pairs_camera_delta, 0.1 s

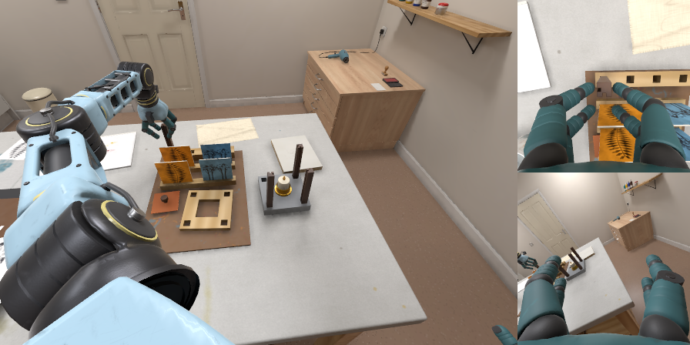R 383 222 310, 2 -58 81, 90 37 24, 112, tips 19 -66 131, 19 66 131, -19 66 131, -19 -66 131. L -327 -142 813, -2 51 86, 100 -6 6, 23, tips 19 20 131, 19 -20 131, -19 -20 131, -19 20 131. Base. Head 45 45. Camera 622, 0 -71 -70

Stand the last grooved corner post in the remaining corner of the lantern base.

R: position x=+0 y=+0 z=+0 rotation rx=+0.1 ry=+0.0 rz=+0.0 | L: position x=+0 y=+7 z=+7 rotation rx=+0.1 ry=+0.0 rz=+0.0 grip=-9 thumb thumb_x=+0 thumb_y=-5 thumb_z=+0 index index_x=+0 index_y=+5 index_z=+0 middle middle_x=+0 middle_y=+5 middle_z=+0 ring ring_x=+0 ring_y=-4 ring_z=+0 | base forward=+0 left=+0 turn_left=+0.0 | head pan=-0.1 tilt=+0.0
